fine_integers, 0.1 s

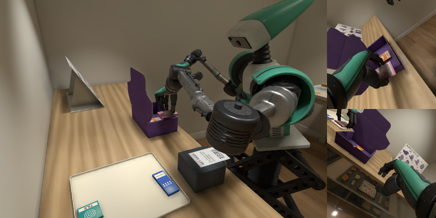R 448 -331 145, 20 20 -96, 73 63 28, 33, tips 15 23 124, 24 71 126, 6 71 125, -9 40 66, -22 39 60. L 444 64 123, 1 -2 -100, -60 80 -2, 45, tips 15 -14 124, 24 -74 126, 6 -75 125, -10 -42 56, -22 -42 51. Base. Camera 332 854 475, 15 -91 -39, -99 -17 1
44839,-33124,14512,12520,27465,4128,3264,1458,2299,12386,2382,7071,12567,598,7055,12530,-948,4011,6586,-2152,3916,5954,44437,6416,12332,-9876,29737,-307,4507,1500,-1403,12444,2394,-7369,12553,588,-7451,12547,-1008,-4219,5600,-2198,-4235,5085,0,0,0

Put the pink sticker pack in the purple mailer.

44846,-33128,14506,12519,27468,4145,3221,1472,2257,12388,2393,7081,12565,596,7058,12527,-946,4006,6566,-2118,3900,5956,48009,2350,11995,-9719,29701,-325,3018,1536,-2770,12312,2278,-6645,12442,640,-6717,12326,-1056,-4170,5669,-2126,-4154,5148,-16,-1,-1
